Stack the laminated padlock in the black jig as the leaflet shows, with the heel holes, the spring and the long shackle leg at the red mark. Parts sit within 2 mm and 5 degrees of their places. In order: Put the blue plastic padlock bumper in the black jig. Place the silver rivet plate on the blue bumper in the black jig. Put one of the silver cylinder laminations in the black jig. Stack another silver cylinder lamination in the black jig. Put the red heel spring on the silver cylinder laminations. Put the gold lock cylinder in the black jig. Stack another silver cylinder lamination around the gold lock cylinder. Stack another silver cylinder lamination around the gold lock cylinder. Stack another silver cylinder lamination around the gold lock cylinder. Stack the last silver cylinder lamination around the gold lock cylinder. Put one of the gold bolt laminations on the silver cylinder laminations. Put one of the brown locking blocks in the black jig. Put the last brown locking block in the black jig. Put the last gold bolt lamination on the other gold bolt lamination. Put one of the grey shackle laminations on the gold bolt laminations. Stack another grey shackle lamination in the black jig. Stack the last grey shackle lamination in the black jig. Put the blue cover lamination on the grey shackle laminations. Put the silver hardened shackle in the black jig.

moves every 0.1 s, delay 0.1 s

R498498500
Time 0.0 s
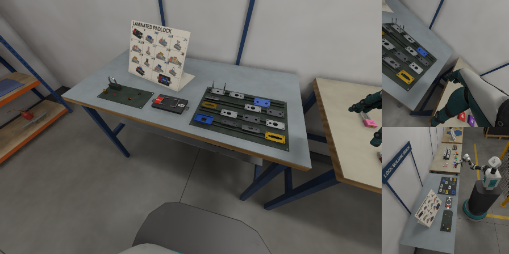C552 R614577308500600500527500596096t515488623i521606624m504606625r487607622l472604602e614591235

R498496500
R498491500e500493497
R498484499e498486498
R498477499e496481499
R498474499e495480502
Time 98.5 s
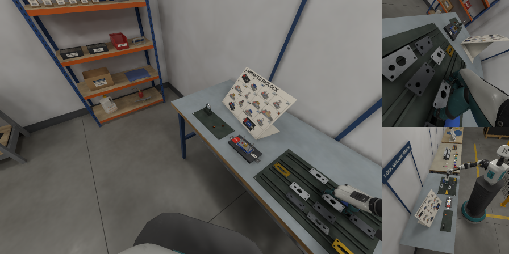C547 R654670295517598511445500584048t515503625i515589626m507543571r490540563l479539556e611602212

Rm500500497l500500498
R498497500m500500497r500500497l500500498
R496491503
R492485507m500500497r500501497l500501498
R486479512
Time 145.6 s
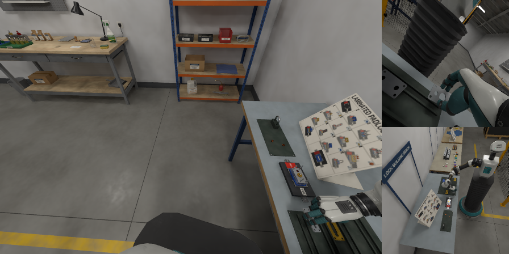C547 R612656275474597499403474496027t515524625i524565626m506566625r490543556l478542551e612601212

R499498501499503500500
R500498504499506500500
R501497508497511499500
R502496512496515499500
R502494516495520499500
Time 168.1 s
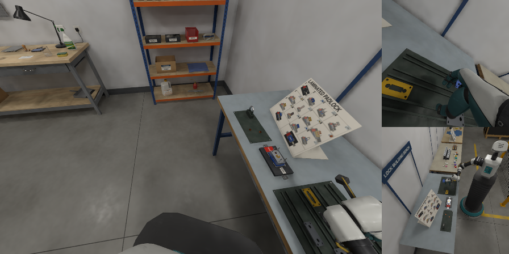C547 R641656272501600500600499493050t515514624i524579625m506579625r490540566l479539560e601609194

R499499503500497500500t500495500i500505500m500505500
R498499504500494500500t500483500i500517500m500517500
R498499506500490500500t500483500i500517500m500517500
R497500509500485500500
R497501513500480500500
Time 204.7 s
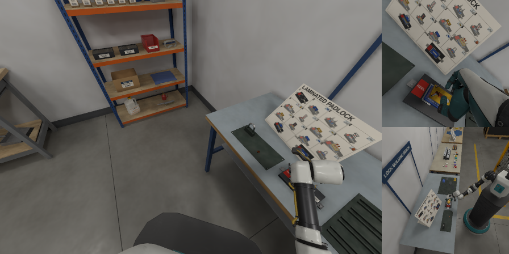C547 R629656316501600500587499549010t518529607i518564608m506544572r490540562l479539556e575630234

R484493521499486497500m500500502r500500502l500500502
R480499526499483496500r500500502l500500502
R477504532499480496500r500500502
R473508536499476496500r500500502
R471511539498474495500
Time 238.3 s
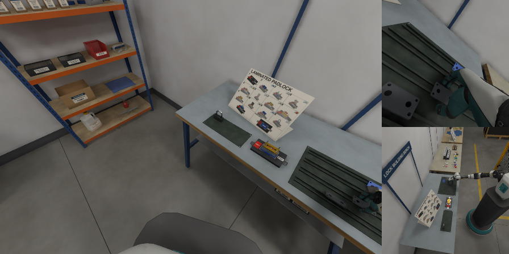C547 R685670292500600500571500570052t515513624i524580625m506580626r490540566l479539559e607607224

Rt500512500i500488500m500488500
hold
Rt500502500i500499500m500499500
Rt501508498i499498499m500498498r500501498l500500499
Rt501517496i499494498m500494497r500500497l500500497
Rt502521495i499490498m500490497r500500497
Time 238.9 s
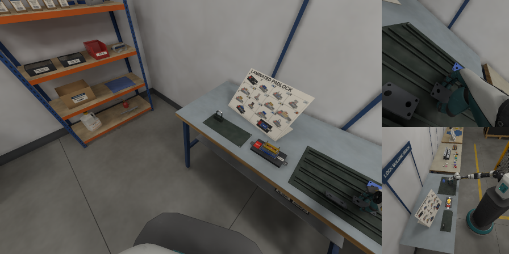C547 R685670292500600500571500570038t515520624i524573625m506573625r490540566l479539559e607607224

Rt501518496r500500497l501501497
Rt501519495i499489498m499489497r500500497
Rt501520495r500500497l501501498
Rr500500497l500500498
R497494501
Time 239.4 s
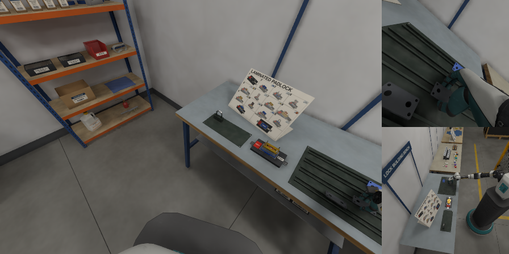C547 R685670292500600500571500570035t515522624i524572625m506572625r490540560l479540555e607607224

R494488504t502520495r500501497l500500498
R489481508
R483477513
R477477519r500501499l500501499
R472480524
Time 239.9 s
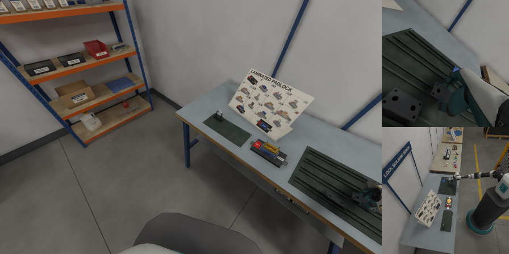C547 R680663296500600500571500570035t515522624i524572625m506572625r490541557l479540552e607607221

R466484529
R462488534r499501499l500501499
R458490537
R457490538
R457490538
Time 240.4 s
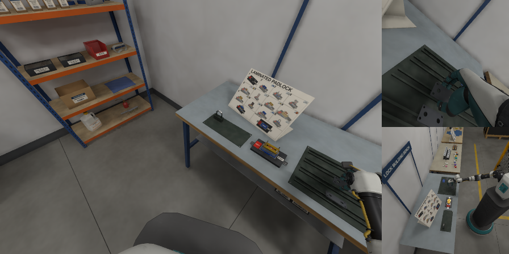C547 R662657313500600501571500570035t515522624i524572625m506572625r490542556l478542551e598616230

R457490538
R456491538
R456490537
R457490537
R457490538
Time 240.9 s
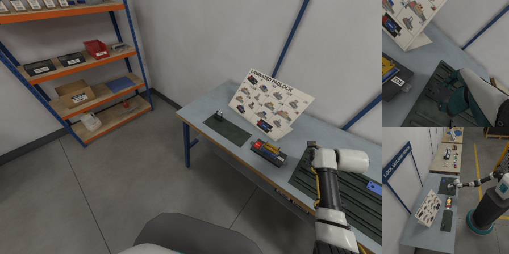C547 R641653332500600500571500570035t515522624i524572625m506572625r490542556l478542551e582622249

R457491537
R457491536
R460493534
R463496531
R470499525
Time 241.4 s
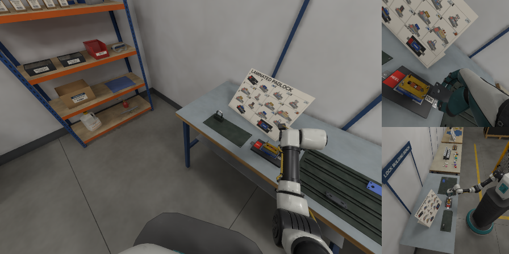C547 R620650351500600500571500570035t515522624i524572625m506572625r490542556l478542551e565620266

R475502521
R481503515500500499500
R487502510
R492501506
hold
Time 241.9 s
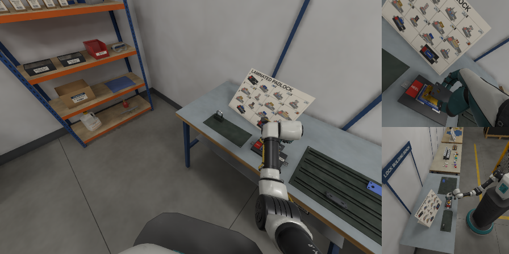C547 R610651360500600500571500570035t515522624i524572625m506572625r490542556l478542551e559618272

hold
hold
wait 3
Rt500520495r500501500
hold
hold
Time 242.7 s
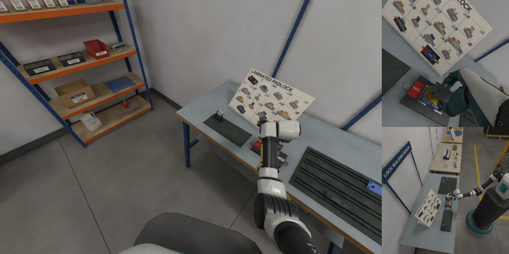C547 R610652361500600500571500570035t514522624i524572625m506572625r490542556l478542551e559618272

R498499499
R497501499500499500500
R497503499500498500500
R498504499
R499504499
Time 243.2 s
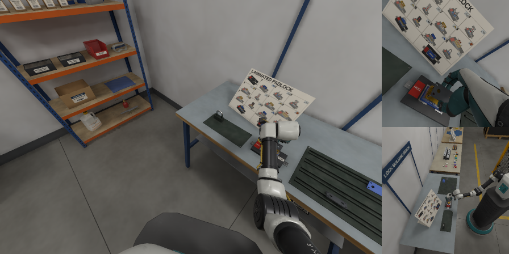C547 R609653360500600500570500571035t514522624i524572625m506572625r490543556l478542551e559618271

R499504499t503520495
R499504499
R499504499
R499503499
R499503500500501500500
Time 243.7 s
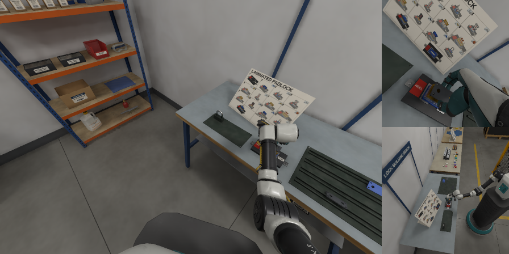C547 R609656360500600500570500572035t515522624i524572625m506572625r490543556l478542551e559619271

R499503500
R499503500
R499504499
R500504499
R500503499
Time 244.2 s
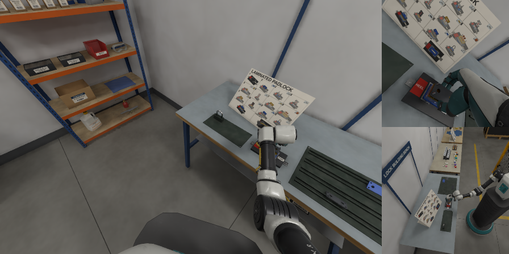C547 R609659361500600500570500571035t515522624i524572625m506572625r490543556l478542551e559619271

R499500500
hold
hold
Rt501512498i499494499m500495499
R499497499t500501500i500499500m500499500
Rt500498500i500502500m500502500
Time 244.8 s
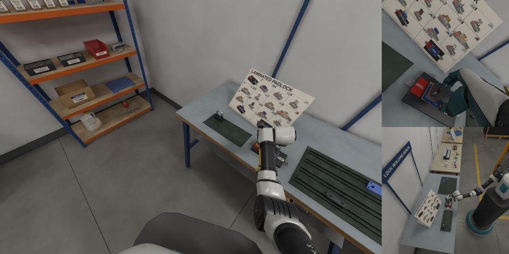C547 R610660361500600500570500571036t515521624i524572625m506572625r490543556l478542551e559619271

R499497499t500497500i500504500m500504500
R499496499t500493500i500508500m500508500r500499502l500499501
R499494499t500493500r500499504l500499502
R499489499t500496500i500504500r500499503l501498505
R499483500m500501500r500499506l501499503
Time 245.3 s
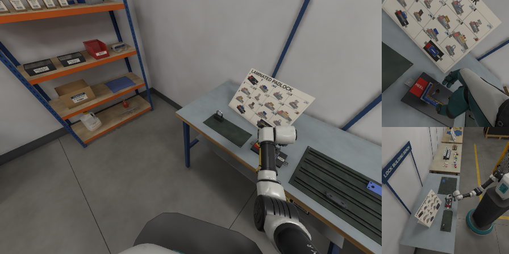C547 R610658360500600500571500571052t514513624i524580625m506580625r490542559l478541553e559619271

R498476500r500500504l501498504
R498473499r500500503
R499474499r500500502l501499503
R499480500r500500502l500500502
R499488500r500500502
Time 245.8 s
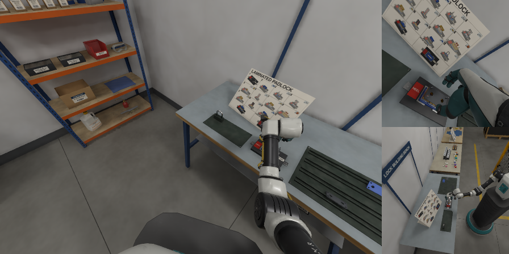C547 R610647361500600500571500571052t514513624i524580625m506581625r490541565l479539558e559617273

Rr500499501l500500501
Rr500499501
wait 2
R501498496t501503500i500499500m500499500
R505498491t501510499i500495500m500495499r500500498l500501499
R510500485500501501500t500503500i500498500m500498500r500501500l501500500
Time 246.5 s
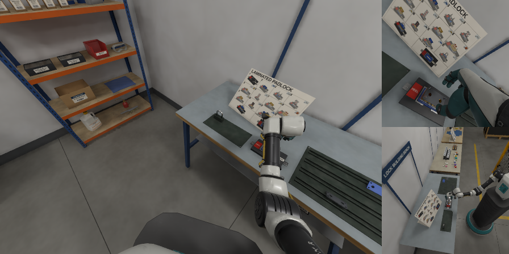C547 R611646359500600500570500571047t515517624i524579625m506579625r490540566l478539559e560618272

R515502480499501502500t500510499i500494500m500494499r500500498l501500499
R520505473498500502500t500498500i500499500m500499500r500500501l500500501
R524506468498500502500
R529507462498500502500t500495501l500500501
R532508458497500502500
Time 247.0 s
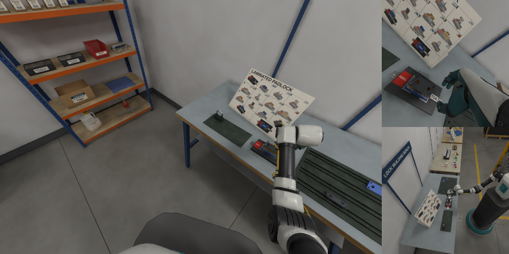C547 R622649345496600497571505570043t515518624i524576625m506576625r490540566l478539560e570622261

R535509454497500503500
R535508454497500503500
R534508455497500503500
R534508456497500503500
R534508455498501503500
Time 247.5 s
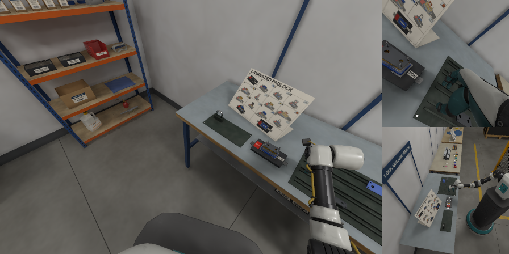C547 R638654324492599492570511570044t515517625i524576625m506576625r490540566l479539560e585623244

R534508456498501502500
R531509460498500502500
R527510465498500502500
R522512471498500502500
R517511477498500501500
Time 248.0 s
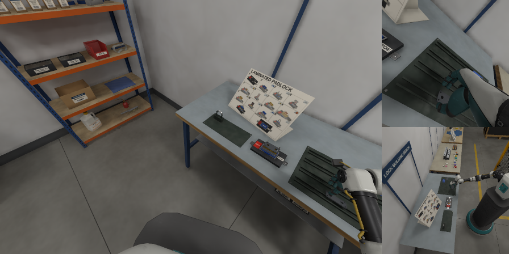C547 R655661302487598488570518569044t515517625i524576625m506576625r490540566l479539560e602613222

R512508483
R507505489
R503502495
hold
R499498500
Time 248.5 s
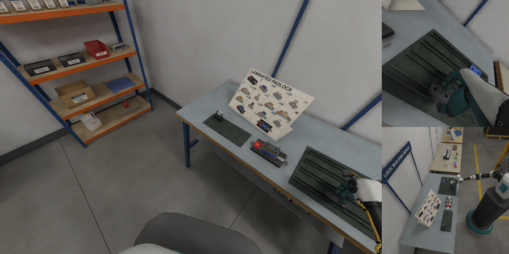C547 R659664297487598487570518569044t515517625i524576625m506576625r490540566l479539560e604611219

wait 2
R499501500500500501500
R499505501
R499508501
R499510501
R499509500
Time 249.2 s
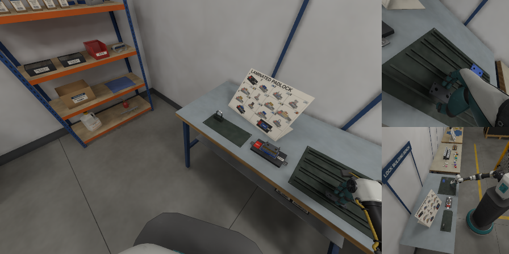C547 R659667297486598487570519569044t515517625i524576625m506576625r490540566l479539560e603613220

R499506500
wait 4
Rm501501501
R499500500
hold
hold
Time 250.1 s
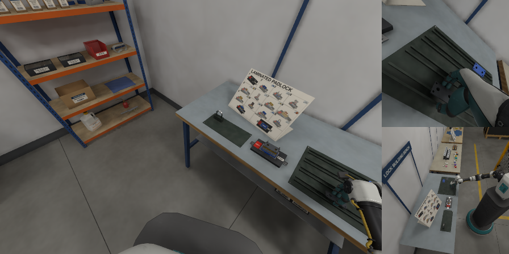C547 R660669298486598487570519569044t515517625i524576625m507576625r490540566l479539560e602614221

Rt500507500i500494500m500500501
Rt500513500i500488500m499500500
Rt500513500i500497500
Rt500506500i500499500m500499500
Rt501506498i499497499m500495499r500500499l500500499
R499500500499500500500t501512496i499493498m500492498r500500497l501500497
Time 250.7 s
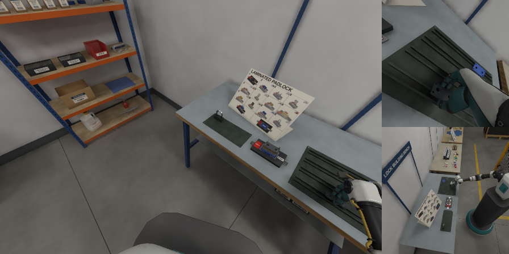C547 R660669298486598487570519569033t515525625i524571626m506575625r490540566l479539560e602614221

Rt502516495i499491498m500492498
Rr500500497l501501497
Rt502517495i499490498m500492498r500500497
Rr500500497l500500498
Rr500500497l500500498
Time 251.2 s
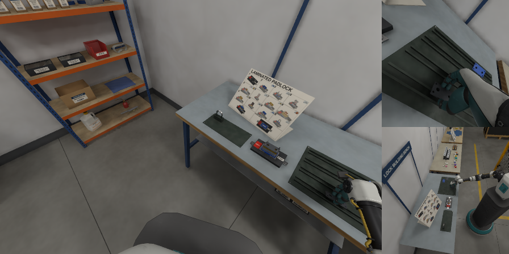C547 R660669298487598487570519569030t515526624i524570625m506573625r490540562l479540556e602614221

hold
R498499500r500501497l500501498
R496494503500500500500
R493487507501500499500
R488478514502500498500t502515496m500491497r500501498l500501498
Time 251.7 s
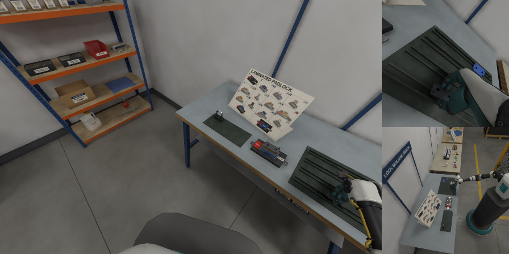C547 R659668298487598487570519569030t515527624i524570625m506573625r490541558l479541553e601614221

R483474519503500497500
R477475525503500497500
R472479530504500496500r499502499
R468484537505500495500
R465486541505500495500
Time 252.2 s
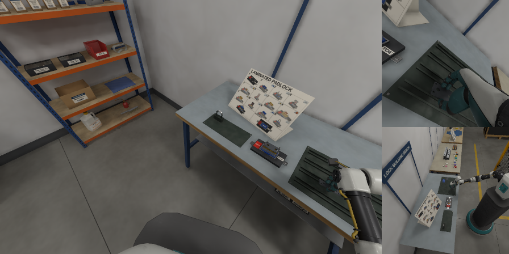C547 R648658311493599493571510570030t515527624i524570625m507573625r490543556l478542551e595619228

R462487543506500494500
R461487543506500494500
R461488543506500494500
R462487543506500494500
R463488542506500494500
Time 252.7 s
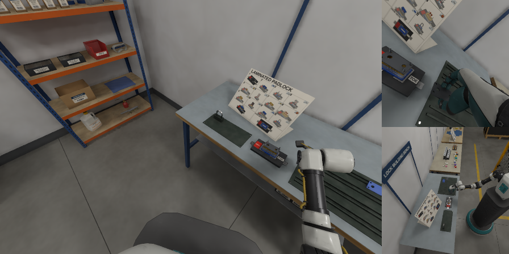C547 R630652333503600503572496570030t515527624i524570625m507573625r490543555l478542551e574627248

R463489542506500494500
R466492538505500494500
R469496533505500495500
R475500527504500496500
R479503522504500497500
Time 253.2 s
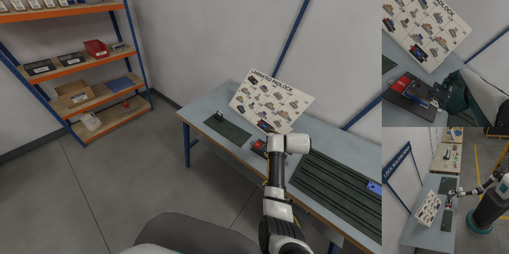C547 R614649353512598512571483569030t515527624i524570625m507573625r490543555l478542551e557626261

R485504515503500497500
R490503509
R495500504
Rt503515497m499490497
hold
